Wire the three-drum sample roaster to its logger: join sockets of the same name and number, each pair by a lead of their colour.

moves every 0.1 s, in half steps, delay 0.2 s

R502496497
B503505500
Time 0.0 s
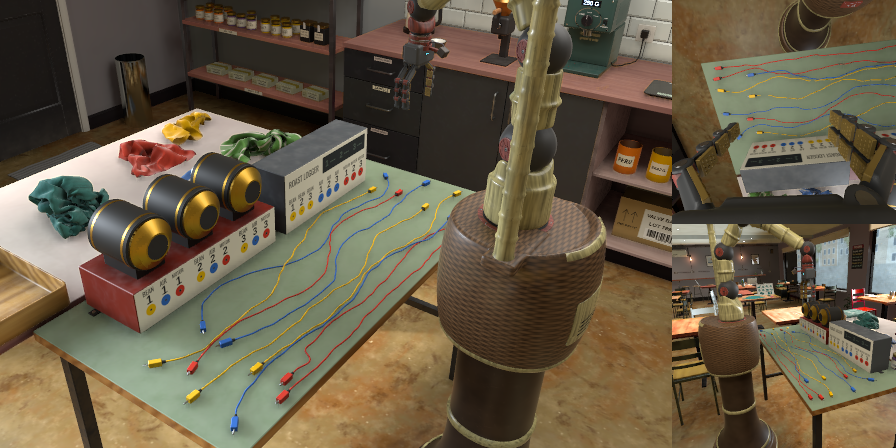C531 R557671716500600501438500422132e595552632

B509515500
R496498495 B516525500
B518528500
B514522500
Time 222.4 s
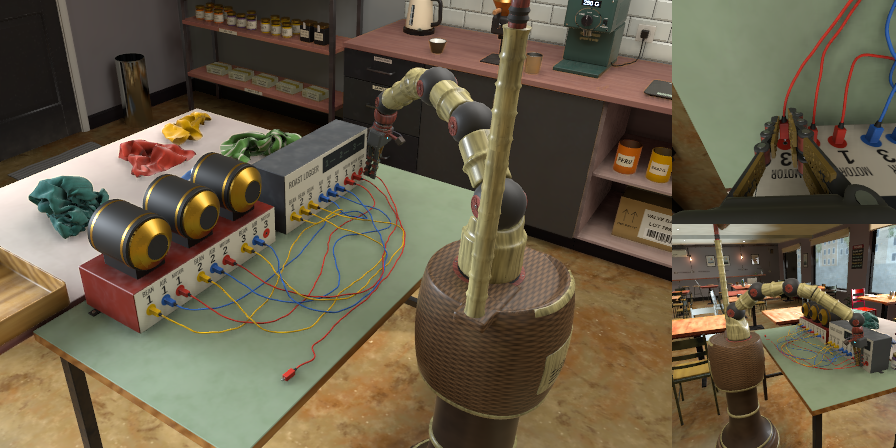C531 R533765792485598510444500417013e569652693

R489492505
R489492505502500504500
R487490508504500505500
R483490510505500506500
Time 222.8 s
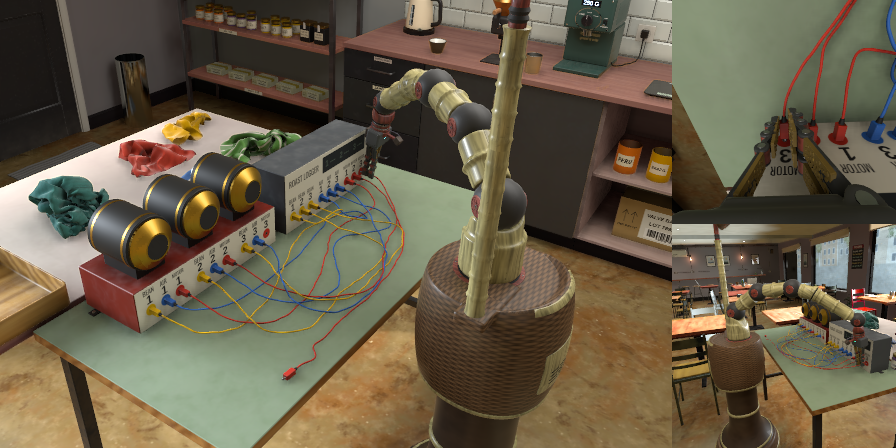C531 R532765793484598510444499417013e568653694

R481490514
R478488514
R473488518507500505500
R472488520507500507500
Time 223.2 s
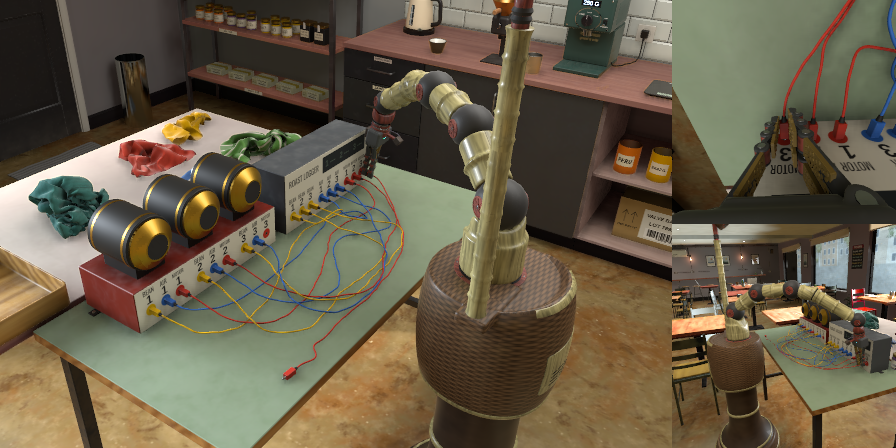C531 R531764793484598510444499417013e568655695

R473488518
hold
hold
R488492507504500501510
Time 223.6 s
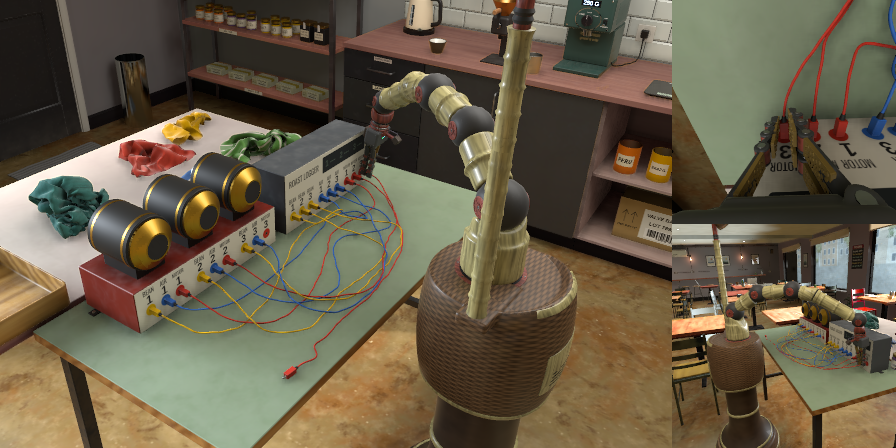C531 R530765794484598510445499417013e567656695

R497494501501500498500
R499496497
hold
hold
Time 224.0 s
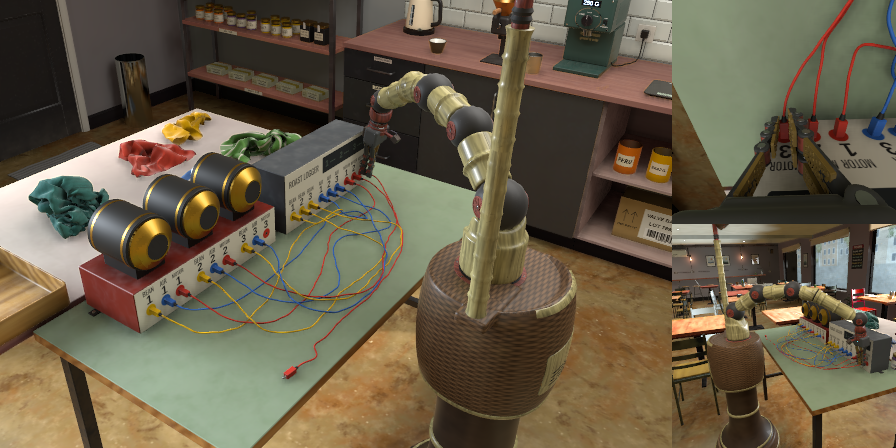C531 R530764794485599509445499417016e567656695

R505492493502500501500
hold
hold
hold
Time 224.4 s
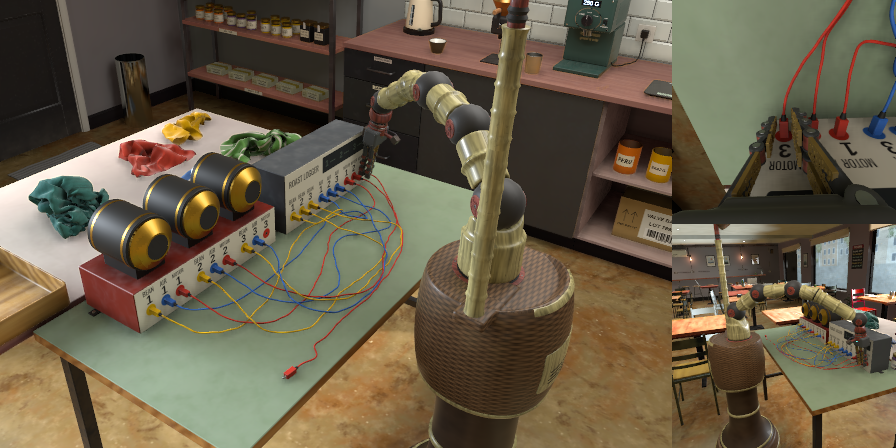C531 R530764794485598510445500417023e567654694

hold
hold
R508482491
R517466482
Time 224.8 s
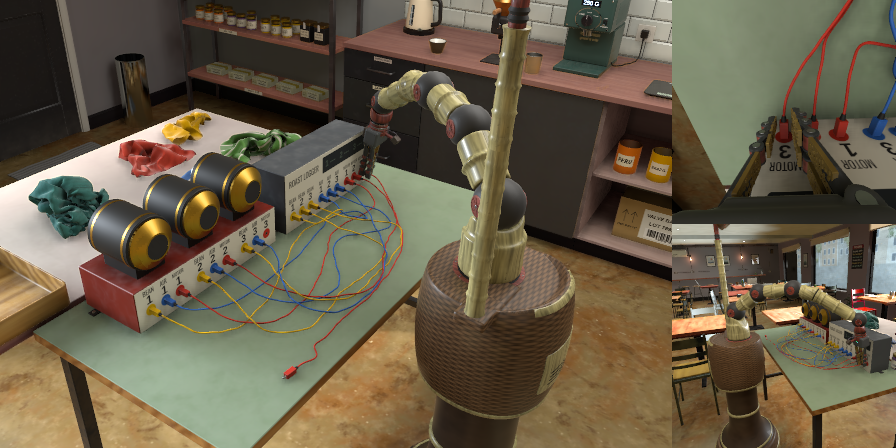C531 R530765794485598510445500417023e567654694

R521450466500496500500
R518450445500490500500
R504464420500484500500
R487484402500482500500
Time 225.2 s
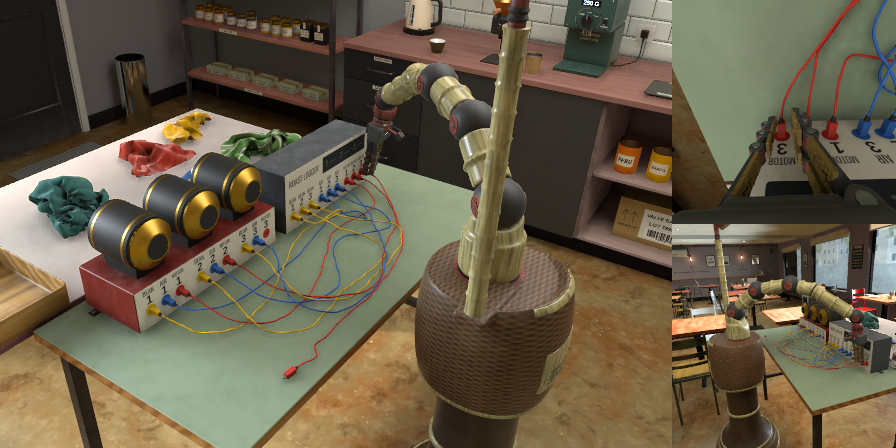C531 R534756786484598510448500414023e570643689

R476496389498482499500
R473498387498482499500
R474498385498482499500
R474500383498480499500
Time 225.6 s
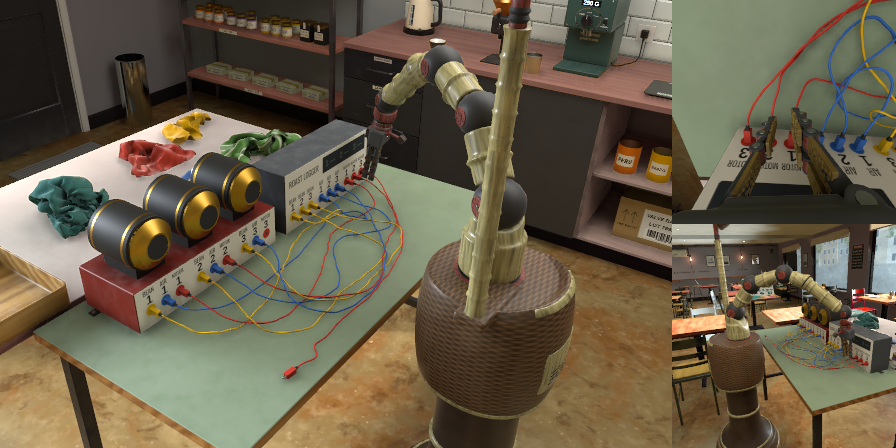C531 R529756766483598508459501409023e569630678

R474500383498480499500
R473500384497480501500
R474498385499482502500
R474500385499482502500
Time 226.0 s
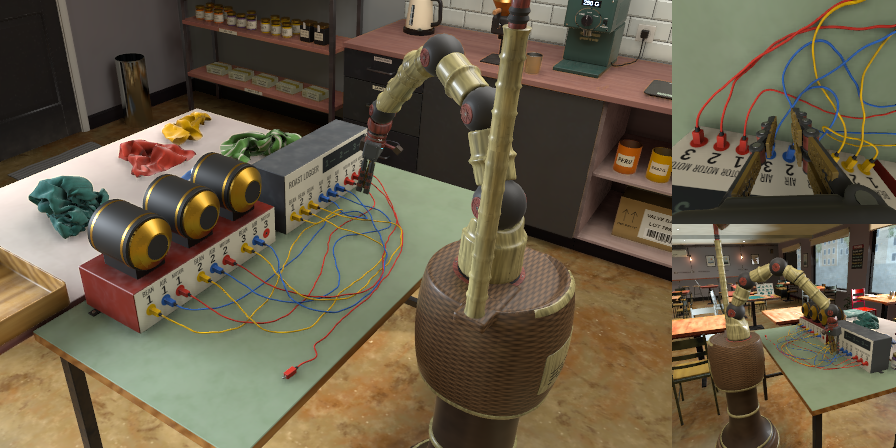C531 R522757740483598505473501404023e566620666

R473500384498482499500
R473500384498480499500
R474500385497480501500
R475500384497482501500
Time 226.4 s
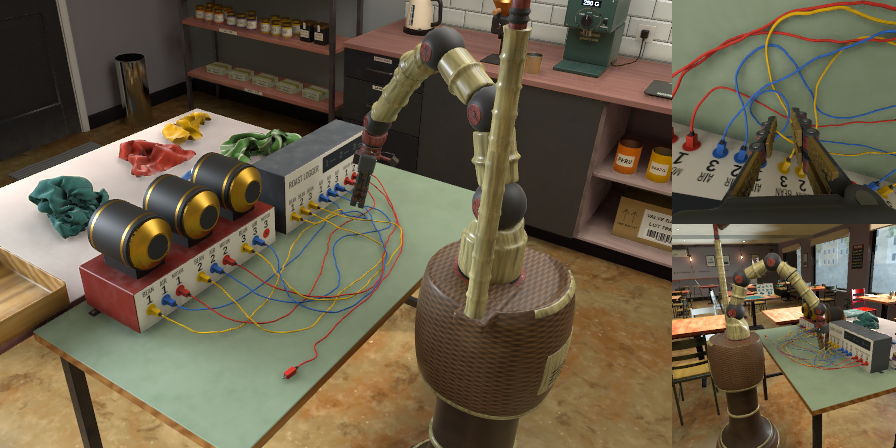C531 R516757716482598503487501401023e564613654

R474500385497482501500
R474498385499480502500
R474500385499480502500
R474500385500482500500
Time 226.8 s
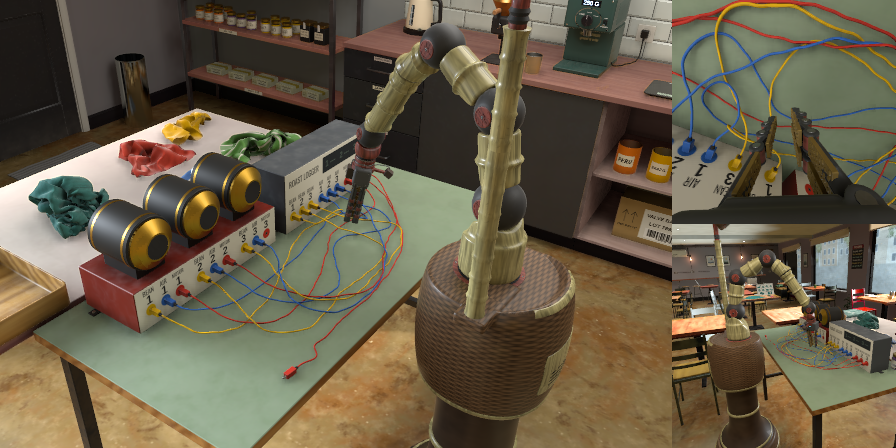C531 R511758695482598501499501400023e562608642

R474500385498482499500
R474500385497482501500
R473500387497480501500
R474500385497480501500
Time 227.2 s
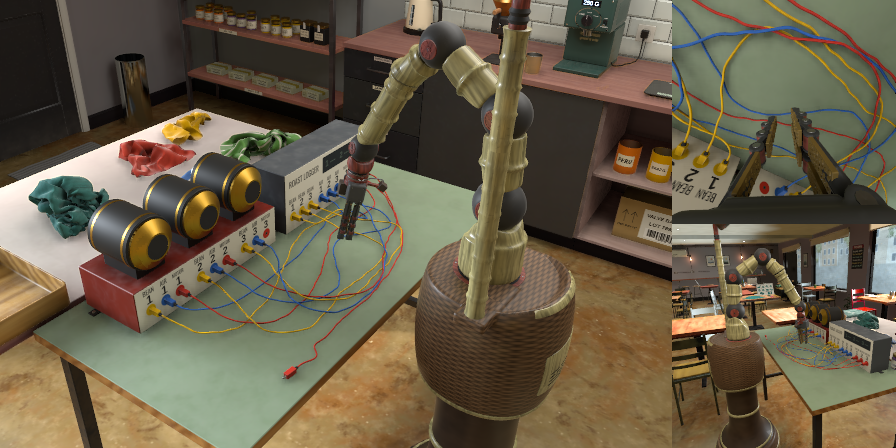C531 R505759671482598499512501401023e560605631

R473500387499482502500
R476500387499482502500
R476500387497480501500
R475500388497480501500
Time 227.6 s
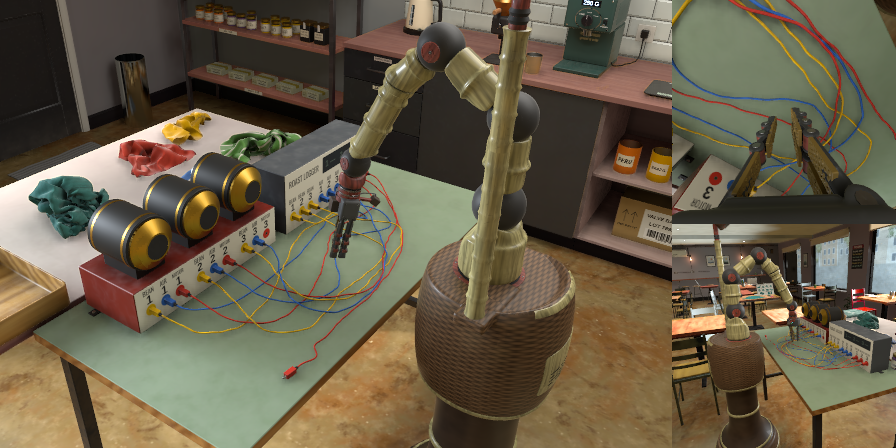C531 R499760647483598497525501403023e558603620

R475500388497482501500
R473500387496482502500
R473500387496482502500
R476500387497480501500
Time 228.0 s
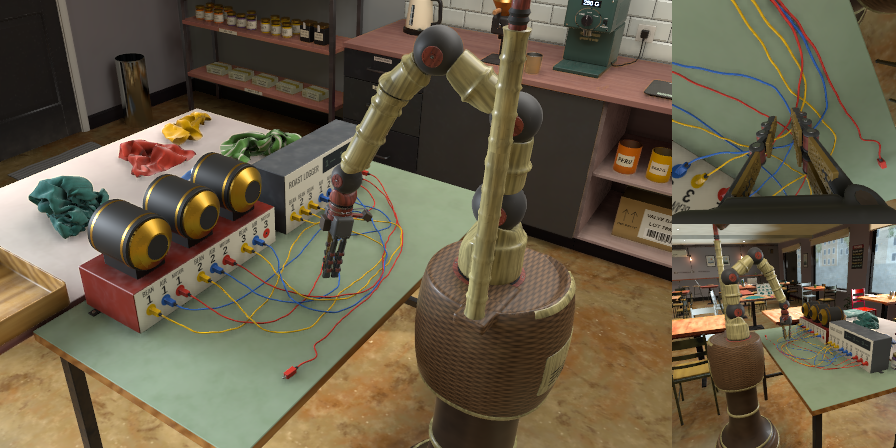C531 R492761621484598494539501408023e554603610

R474500385497480501500
R474500385497480501500
R473500387497482501500
R473498387497482501500
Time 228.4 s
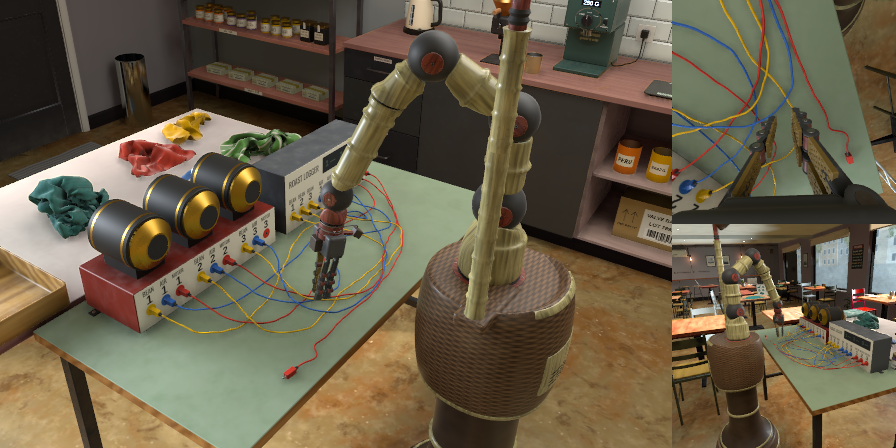C531 R487761600485599492551501414023e550603600

R473498387497482501500
R474500385497482501500
R473502384497480501500
R473504387497480501500
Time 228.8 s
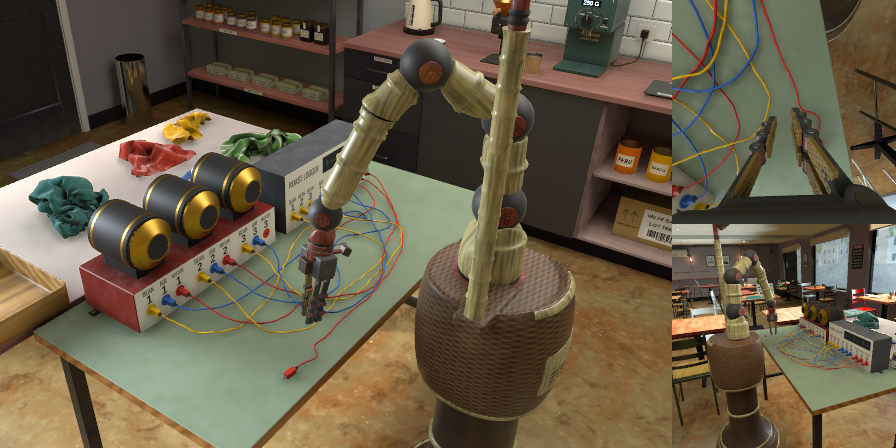C531 R482762577486599490561500421023e545605589

R475512398497482501500
R479520413496482502500
R485526437496484502500
R491526460497488501500
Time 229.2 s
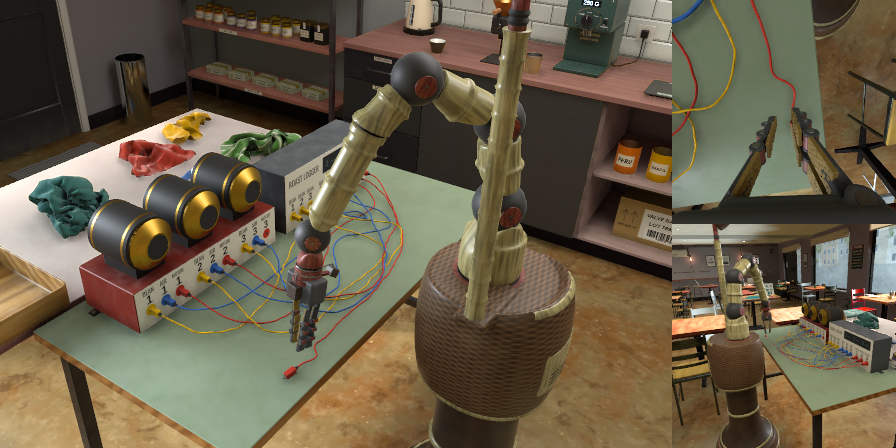C531 R476766554488598487573500431023e539610579

R495518482499492502500
R499510494
R502502501
hold
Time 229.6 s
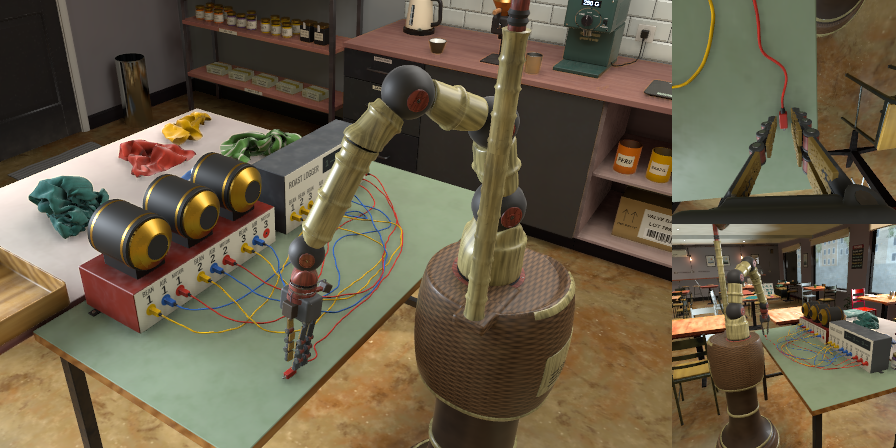C531 R474770550488598487576500435023e536613576

hold
hold
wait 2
R505498503
hold
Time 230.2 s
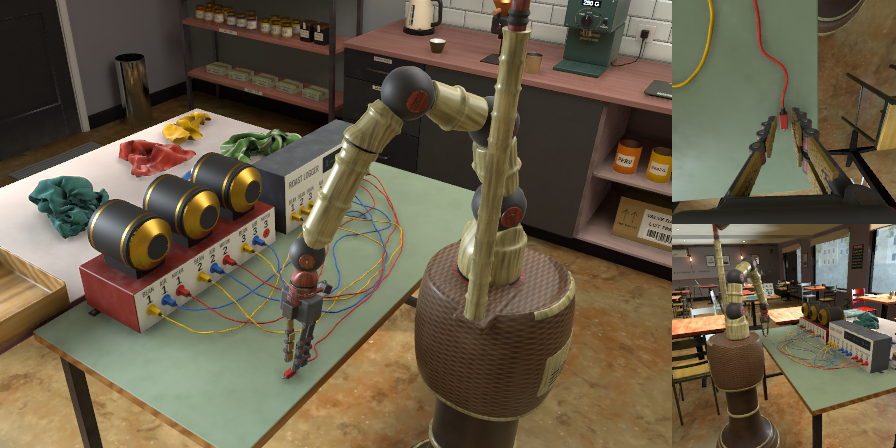C531 R474770550488598486576500435023e536614576

hold
hold
R503502499
R503508499
R503518499500502500500
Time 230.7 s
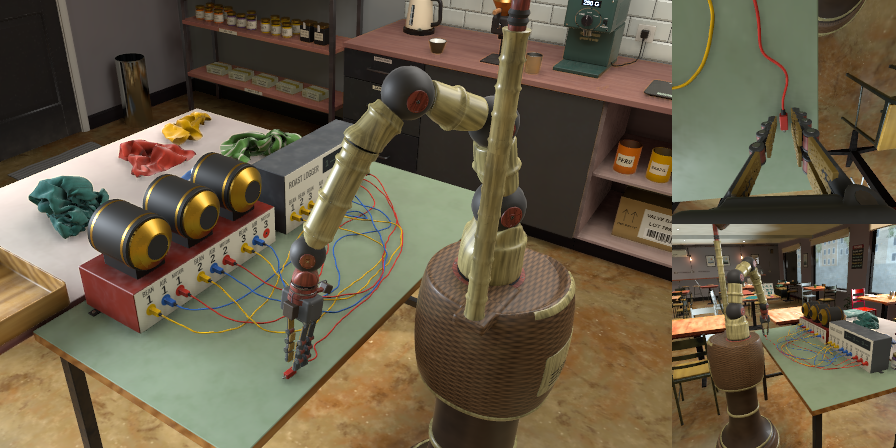C531 R475771550488598486576500435023e536614576

R501522498
R503520499500502500500
R503512499
hold
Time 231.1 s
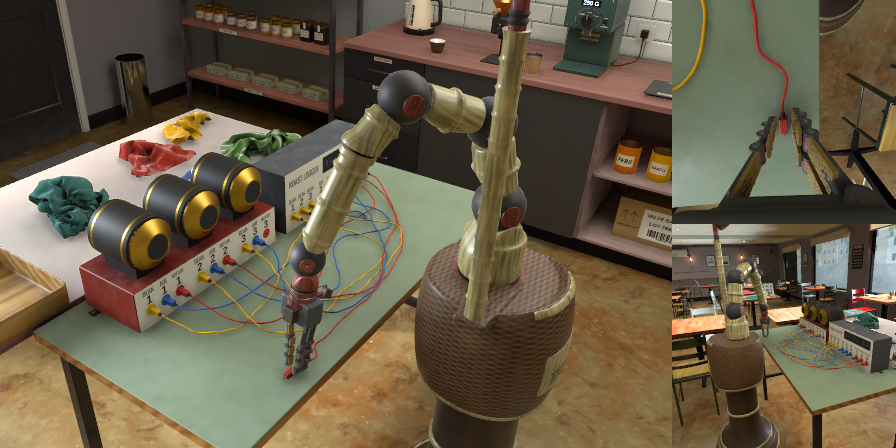C531 R475775550488598487575500434023e533617575

hold
hold
hold
R502498501500502500476
hold
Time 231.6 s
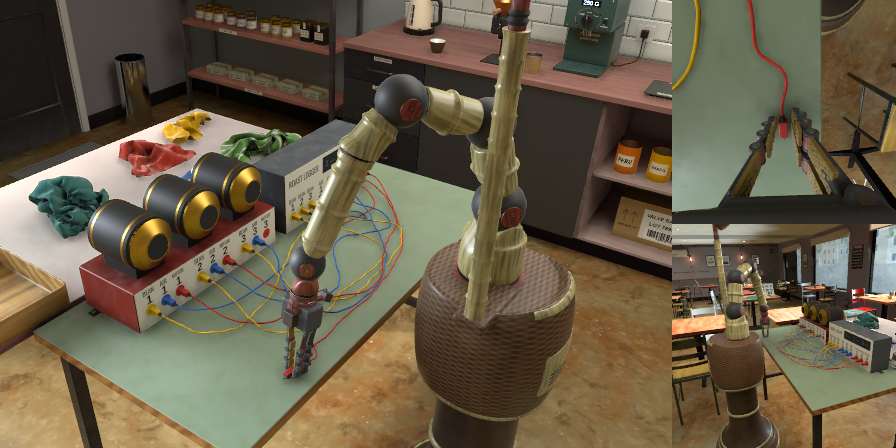C531 R475776550488598487575500434023e533618575

hold
hold
R504496501
hold
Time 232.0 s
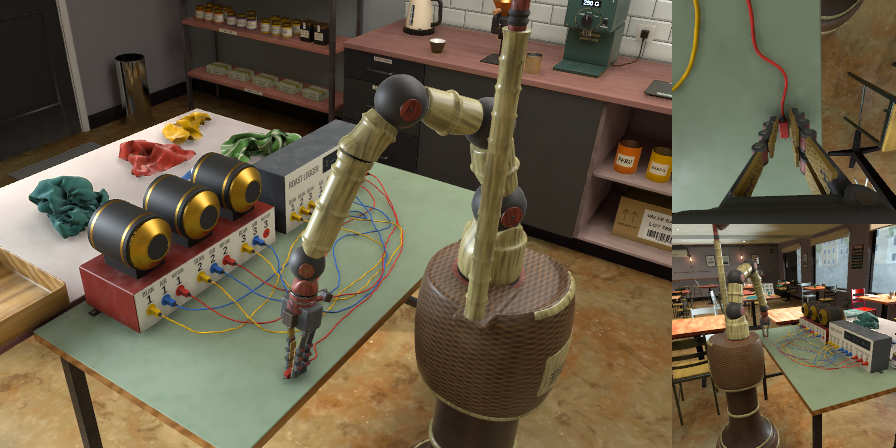C531 R474776550488598487574500433015e533618575

hold
hold
hold
hold
